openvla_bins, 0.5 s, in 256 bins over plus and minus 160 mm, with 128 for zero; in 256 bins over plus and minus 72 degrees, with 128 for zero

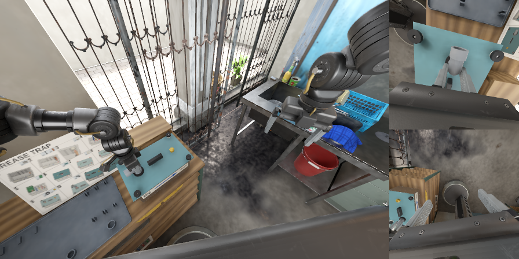R 300 18 436, 0 67 74, 89 34 -30, 110. L -273 177 626, 0 67 74, -64 -57 52, 28. Base. Camera 768, 0 -67 -74

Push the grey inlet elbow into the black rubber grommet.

128 128 128 128 128 128 255 128 129 129 128 128 128 93 128 128 128
